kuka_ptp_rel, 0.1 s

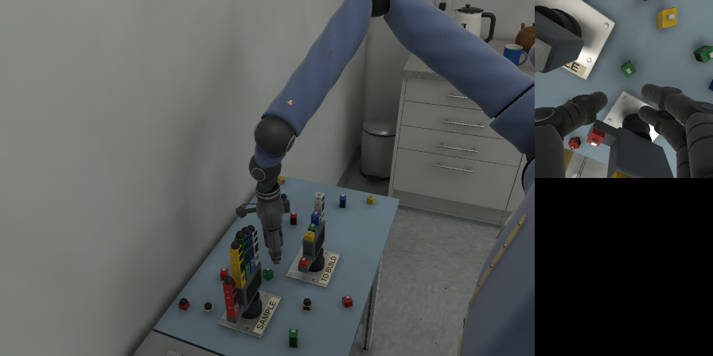R joints 123 12 -129 113 -53 20 -120, 662 1 113, -4 -4 -100, 58 -81 1, 40, tips 0 -32 176, 15 31 178, -15 30 178. Torso joints 630. Base. Camera 176 768 941, 45 -70 -55, -85 -52 -4

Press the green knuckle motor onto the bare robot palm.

PTP_REL {A1 -0.97, A2 -0.52, A3 -0.39, A4 -0.79, A5 0.32, A6 -0.85, A7 -4.69}
GRIP(40.5)
